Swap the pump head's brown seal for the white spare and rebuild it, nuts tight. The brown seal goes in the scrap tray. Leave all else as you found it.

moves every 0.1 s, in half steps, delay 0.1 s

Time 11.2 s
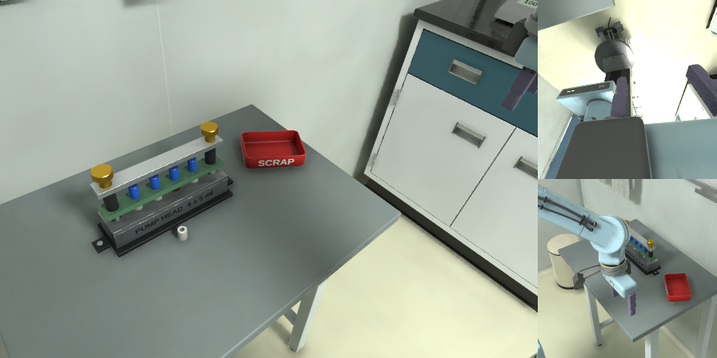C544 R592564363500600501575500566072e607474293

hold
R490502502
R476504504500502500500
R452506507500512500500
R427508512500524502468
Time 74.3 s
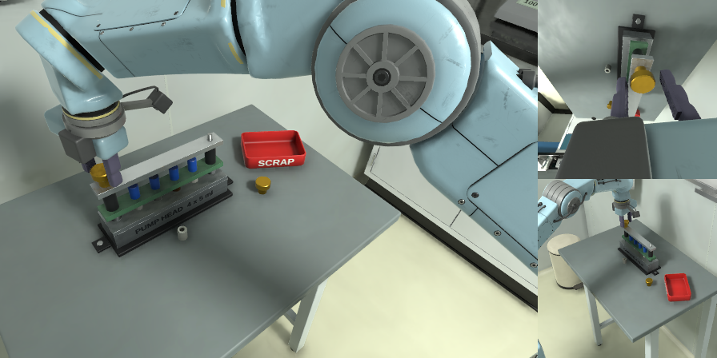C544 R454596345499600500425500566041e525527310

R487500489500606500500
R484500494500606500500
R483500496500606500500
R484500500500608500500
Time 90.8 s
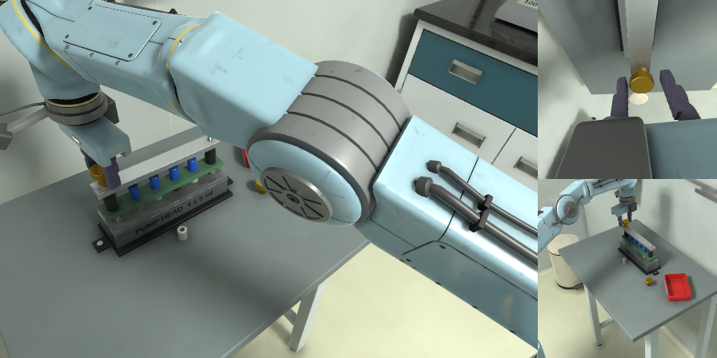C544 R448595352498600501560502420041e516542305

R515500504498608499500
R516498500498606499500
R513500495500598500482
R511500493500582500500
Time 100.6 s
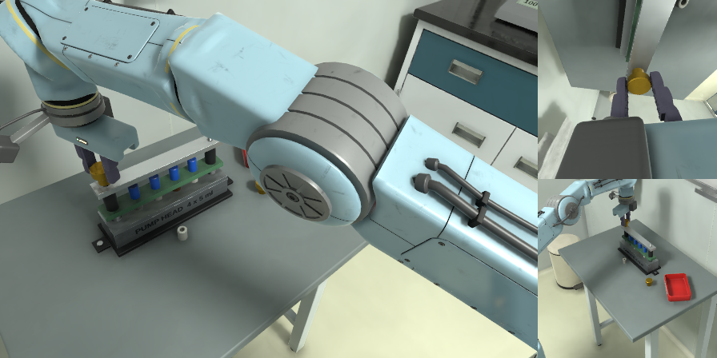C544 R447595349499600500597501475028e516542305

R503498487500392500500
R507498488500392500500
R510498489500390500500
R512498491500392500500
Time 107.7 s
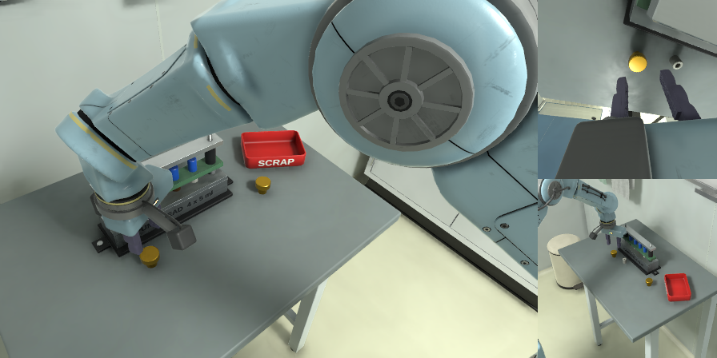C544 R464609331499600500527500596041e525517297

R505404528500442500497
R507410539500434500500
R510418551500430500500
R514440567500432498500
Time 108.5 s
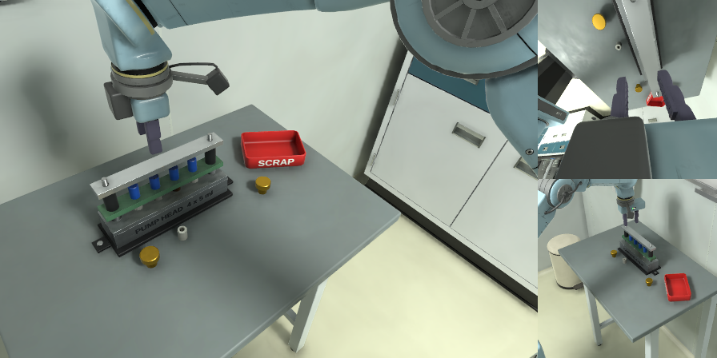C544 R469587356500600500441500581038e536516313

R505552528500482500500
R503542512500492500500
R501528504500496500500
R500512500
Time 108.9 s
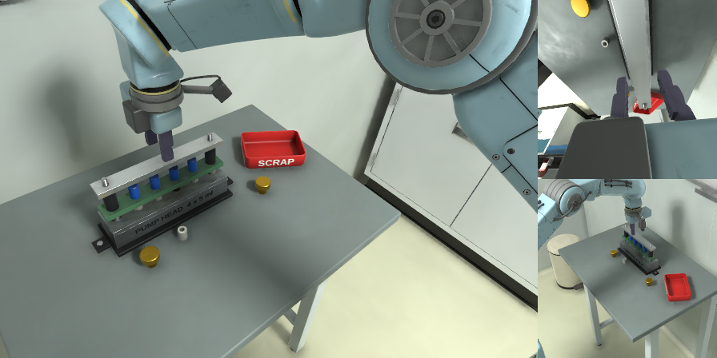C544 R470596360500600500434500575038e535520317

R500504500
hold
hold
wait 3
R500506500
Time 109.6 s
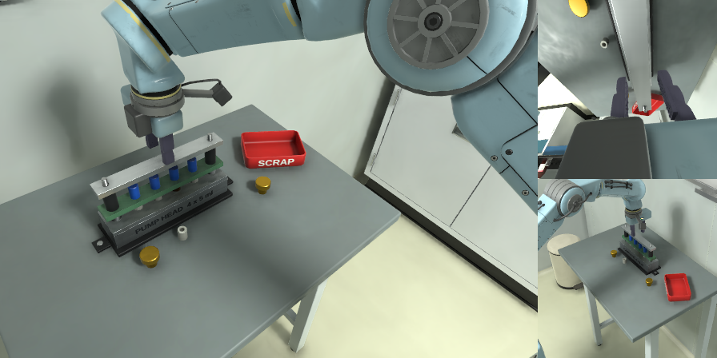C544 R470596360500600500434500575038e535520317

R500514500
R500522500
R498524500
R497518503
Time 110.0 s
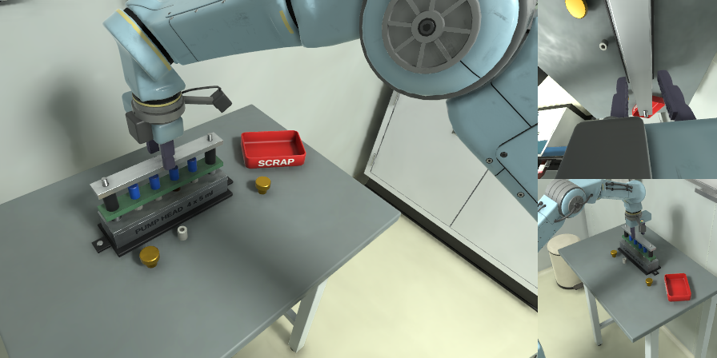C544 R470600360500600500434500575038e535522317

R497510505
hold
hold
R498500500500500500462
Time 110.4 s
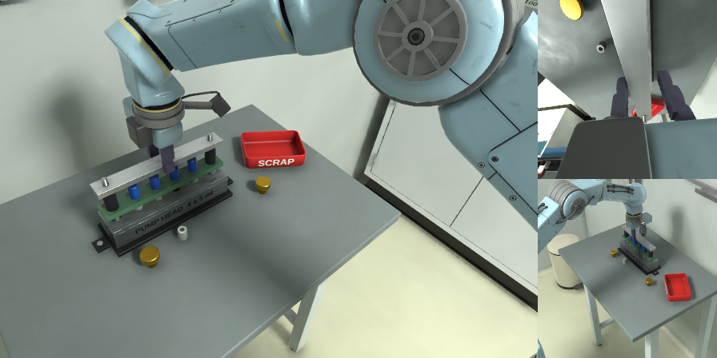C544 R470602360500600500434500575038e534523318

hold
R500500500
hold
hold
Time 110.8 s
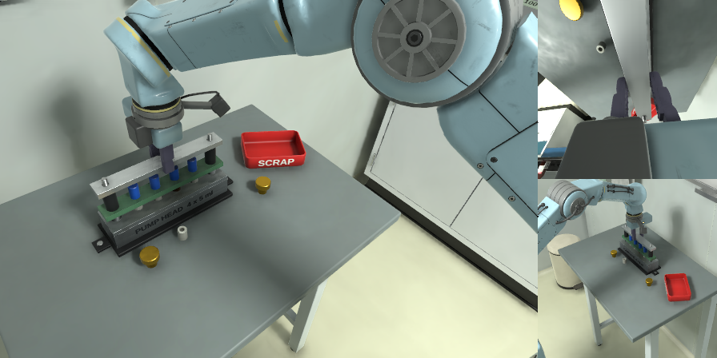C544 R470602360500600500434500575027e534524318

hold
hold
hold
R500486500
R500470500
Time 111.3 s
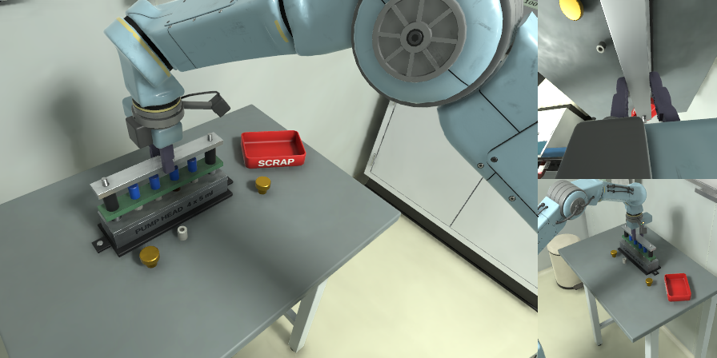C544 R470602360500600500434500575027e534523318

R500456500
R504454499
R523472492
R546500485
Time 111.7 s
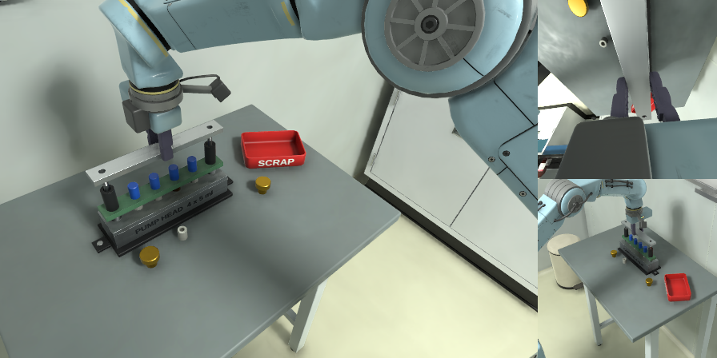C544 R471593360500600500434499575027e537518316

R569526479e537446491
R583542476
R590550472
R590556472
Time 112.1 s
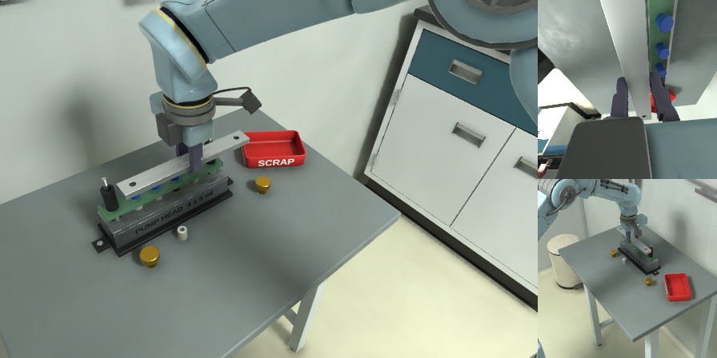C544 R486600355500600500434499575027e545507315

R590558472
R588558473
R584560473
R579560477
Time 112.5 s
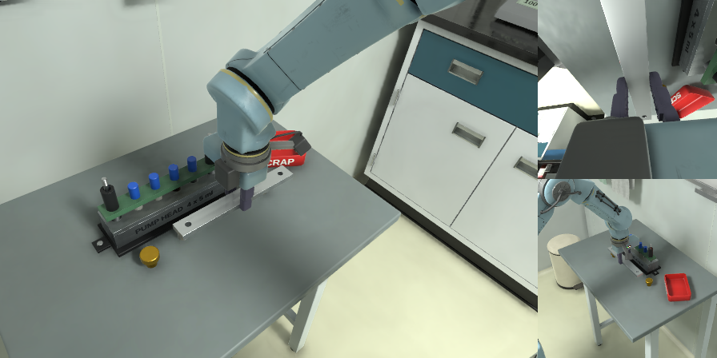C544 R505613348500600500434499575027e551503316

R569558479
R554550485
R533538490
R515524494
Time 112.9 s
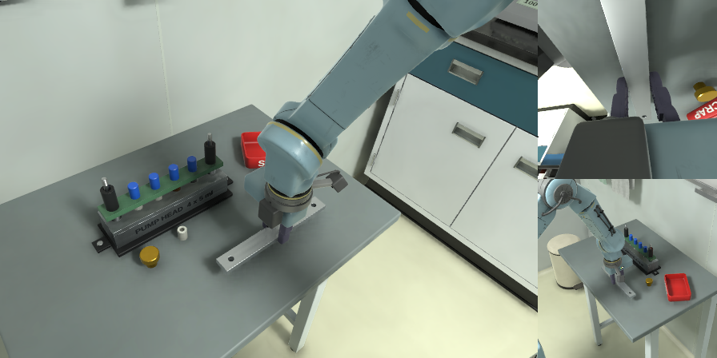C544 R519625344500600500434500575027e552505319

R506512499
hold
hold
hold
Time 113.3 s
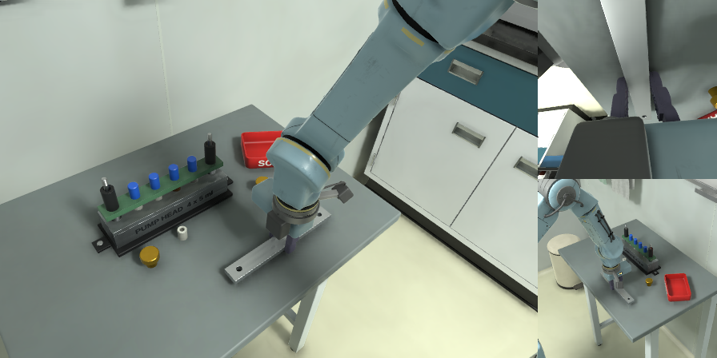C544 R520628344500600500434500575027e552506320

R500504500
R500508500
R498512500
R498510500500500500510
R500506500
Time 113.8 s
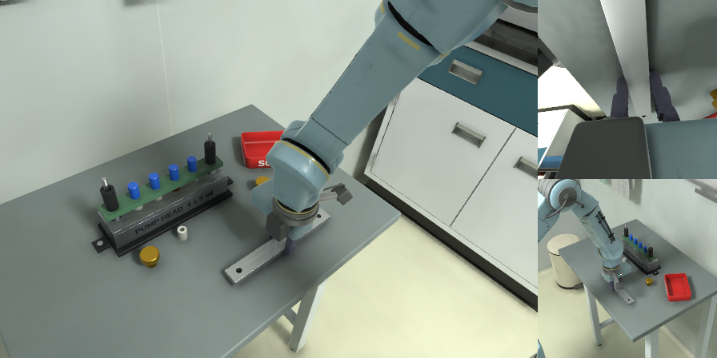C544 R520630344500600500434500575028e551507321

hold
hold
hold
hold
R501490498
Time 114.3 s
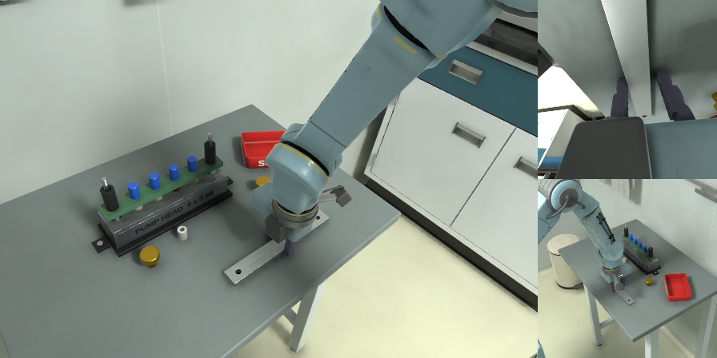C544 R520630344500600500434500575037e551507321

R503476495
R501452498
R497428503
R490410511500502500500
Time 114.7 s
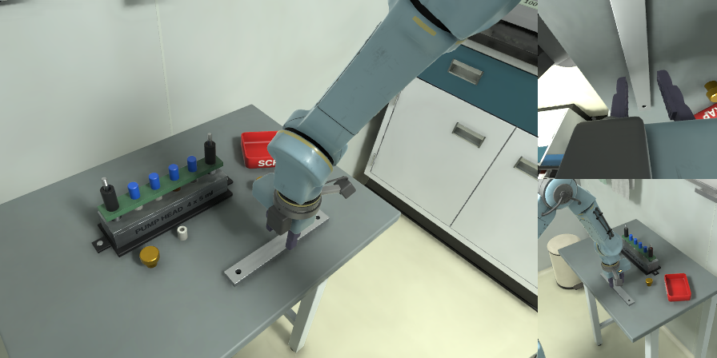C544 R520620343500600500434500575037e555501317

R481402517500502500491
R470404528500502500500
R459412537500504500500e510482481
R448424548
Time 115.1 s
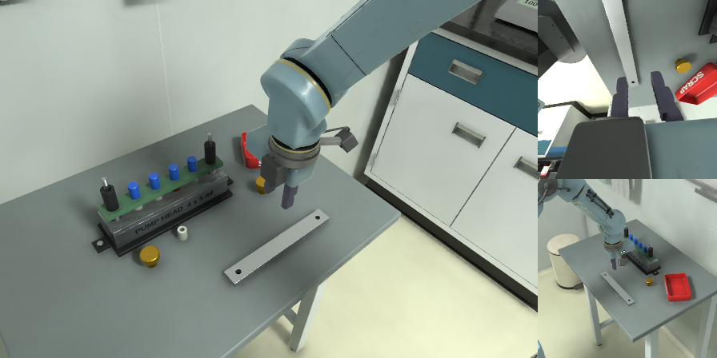C544 R514599349500600501436499577028e561493312

R437438554500504500500
R431456564
R426474567500502500500
R426498567500504500500
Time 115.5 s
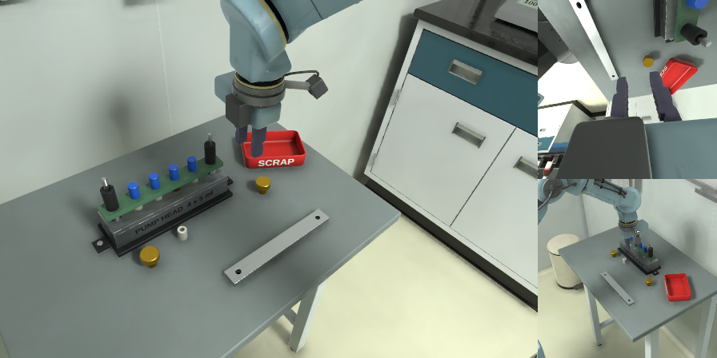C544 R500589363500600501437499578028e555500316

R428518567
R445536552
R461546536
R481540517
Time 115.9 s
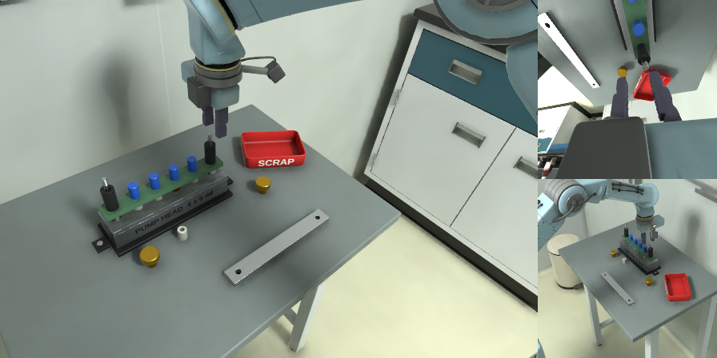C544 R488595374500600500439500579028e545516324

R492528508
R499514502
R500504500
hold
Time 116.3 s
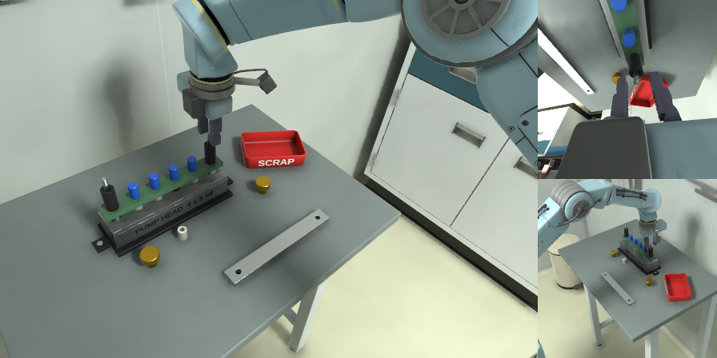C544 R487599375500600500439499579028e544519325

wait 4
R500510500
R500520500
R500528500
R500530500
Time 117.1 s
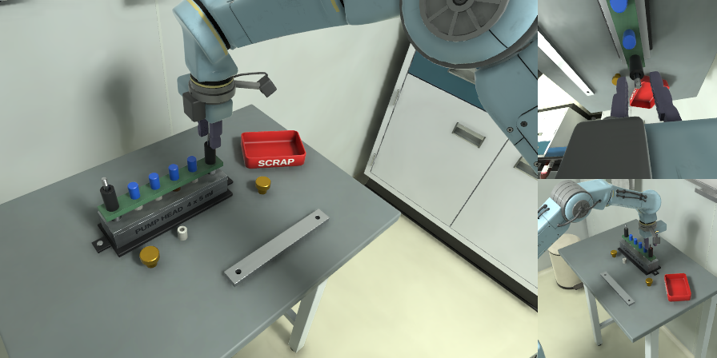C544 R487602375499600501439499579028e544520326

R499524502
R497514505
R497506505
hold
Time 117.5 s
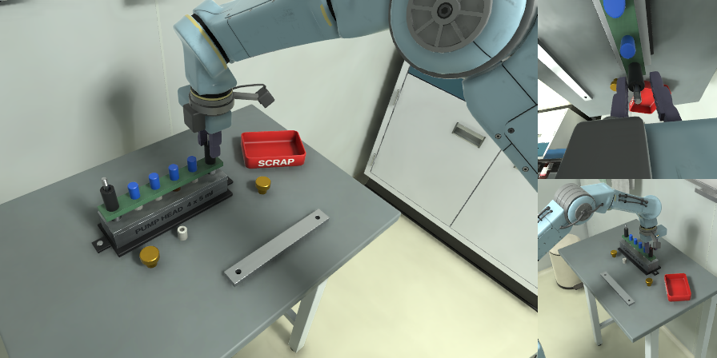C544 R486606376499600501439499579028e543523327

hold
R500500500500500500472
hold
hold
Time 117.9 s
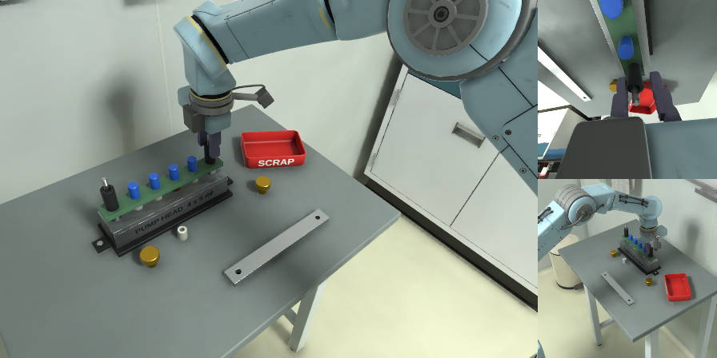C544 R486606376500600500439499579023e543523327

hold
hold
hold
hold
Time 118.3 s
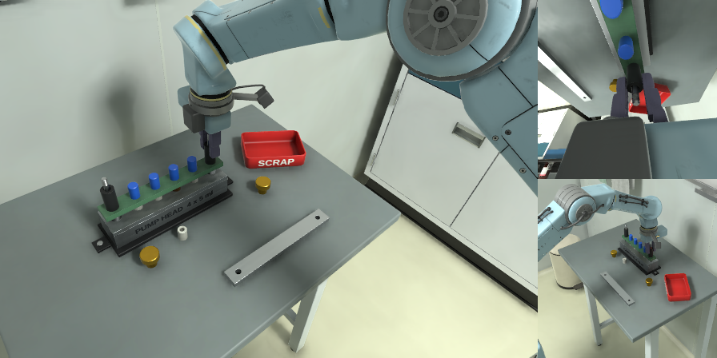C544 R486606376499600500439499579018e543523327

hold
R500486500
R500472500
R500460500
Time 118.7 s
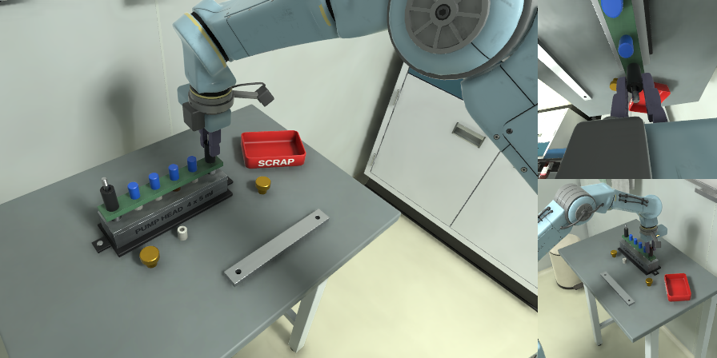C544 R486603376499600500439499579018e543522326

R500454500
R500448500
R500448500
R500450500
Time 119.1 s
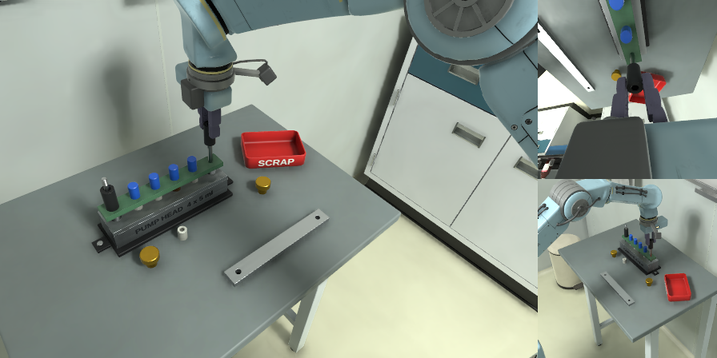C544 R486593376499600501439499579018e545517324

R503456497
R522484490
R542516486500502500500
R561546479
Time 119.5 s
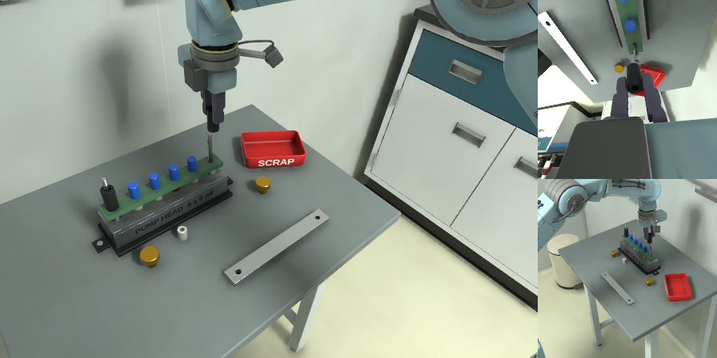C544 R491589374500600501439499579018e548512323

R568560475498502500500
R572568474500502500500
R570572475500504500500
R568576473500504500500
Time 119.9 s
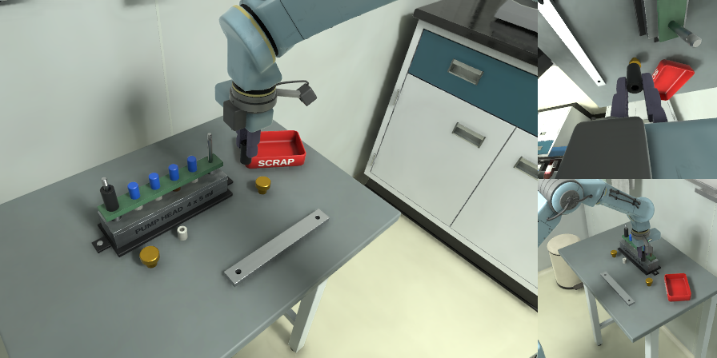C544 R506604368499600500441499580018e555506323

R562574477
R551566481500502500500
R538556487
R525542492
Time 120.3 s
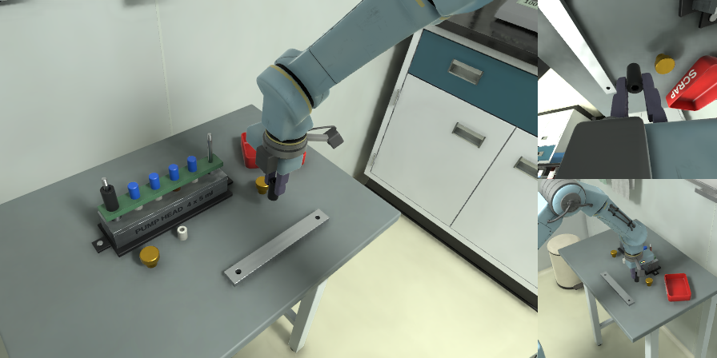C544 R517618364499600500442499581018e557507326

R512526497
R502510500
hold
hold
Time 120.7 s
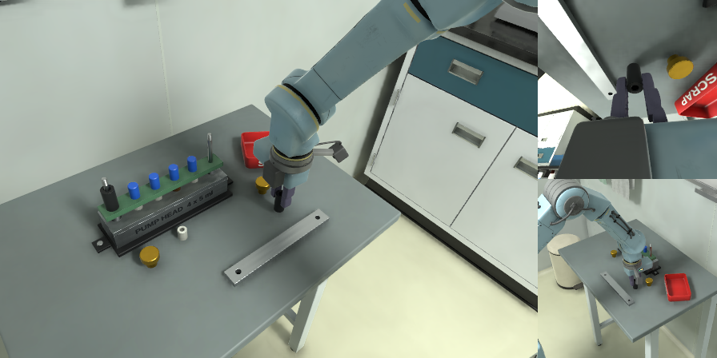C544 R518622364499600500442499581018e557509327

R500506500
R500512500
R500512500
R500510500500500500510
R500506500
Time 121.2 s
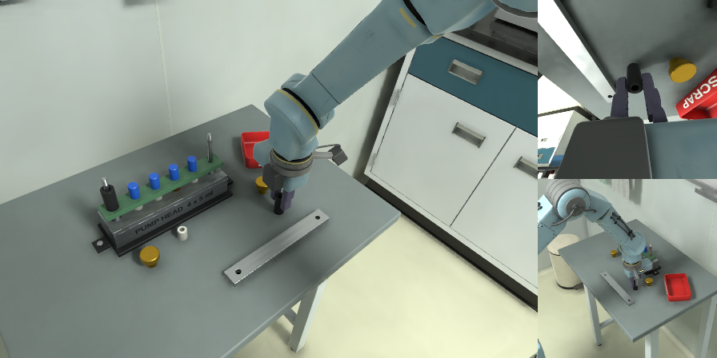C544 R518624364499600500442499581018e556510328

hold
hold
hold
hold
R501490498
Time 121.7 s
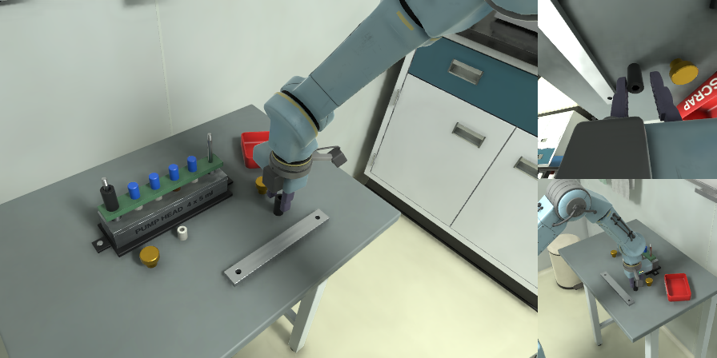C544 R518624364499600500442499581029e556511328

R503476495
R501454496
R493436498e511464470
R476420494
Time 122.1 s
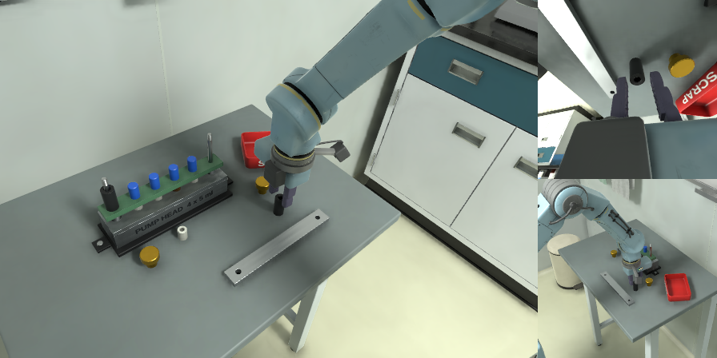C544 R519617363499600500442499581029e558505324

R455412486
R436422481
R421436478
R409450475
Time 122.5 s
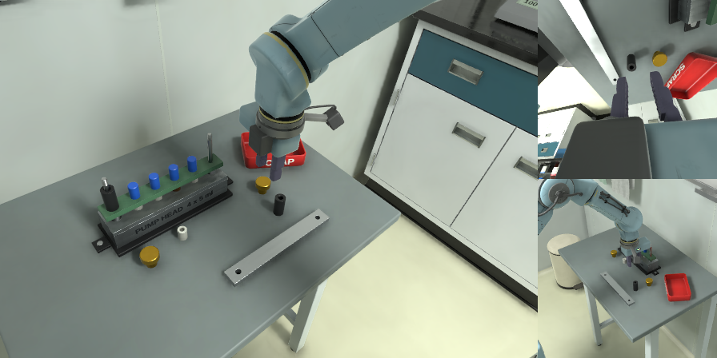C544 R507600360499600500442499581029e556500316

R405460474
R400472471
R398482471
R398490471
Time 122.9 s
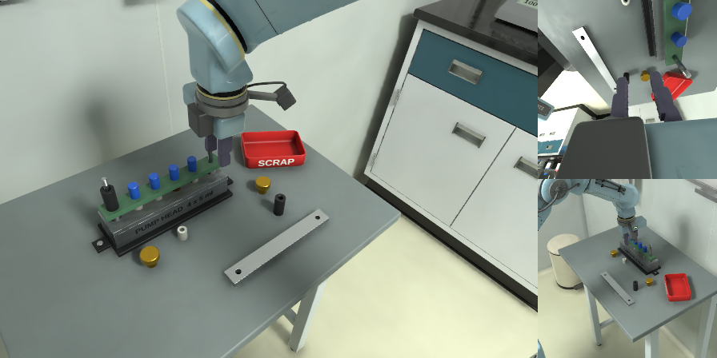C544 R486592354499600500442500581029e545506312

R398498471
R398506469
R403516472
R418526477
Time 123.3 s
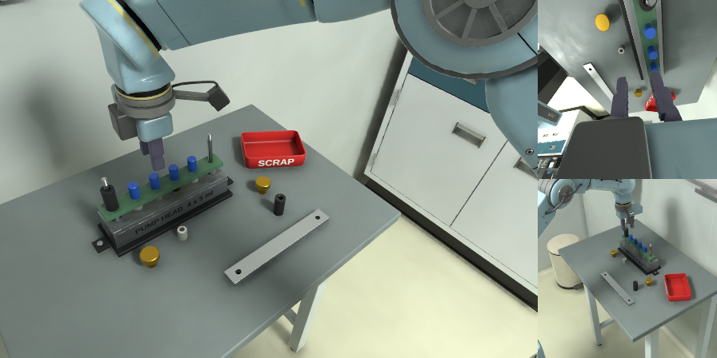C544 R464591348500600500442500581029e530520310

R436534483
R463532490
R485524496
R496512499
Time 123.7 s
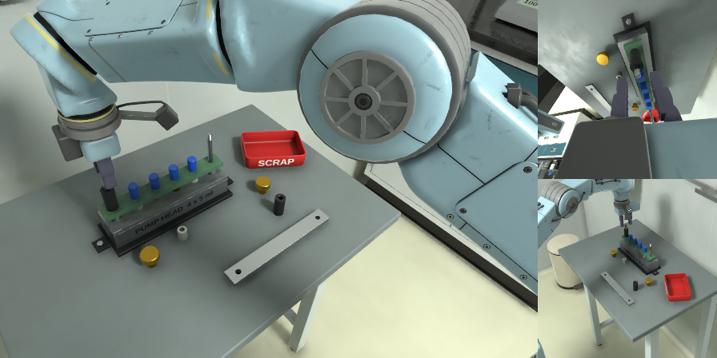C544 R452598345500600500442500581029e523531309

hold
hold
hold
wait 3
R500510502
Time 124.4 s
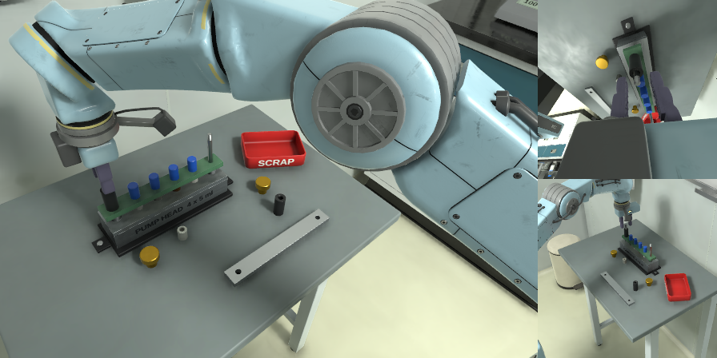C544 R452599345499600500442500581029e523531309

R500520502
R500528500
R500530500
R499524502
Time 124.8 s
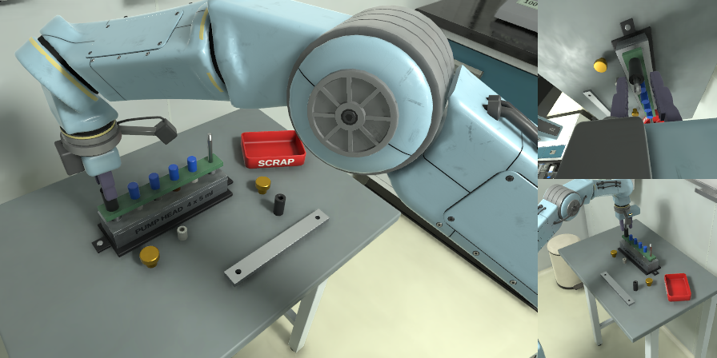C544 R452603345499600500442500581029e523532309

R497514505
hold
hold
R500500500500500500471
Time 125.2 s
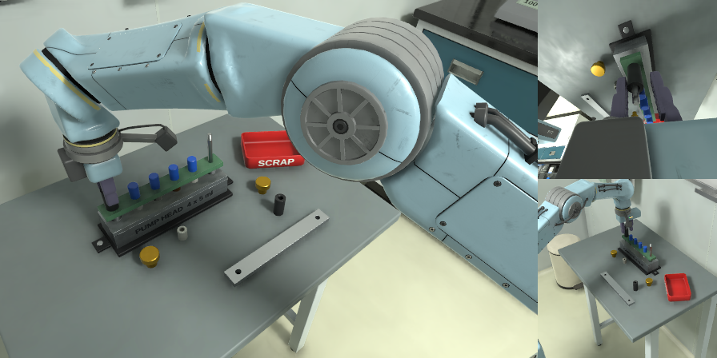C544 R452606346499600500442500581029e522535310

hold
hold
hold
hold
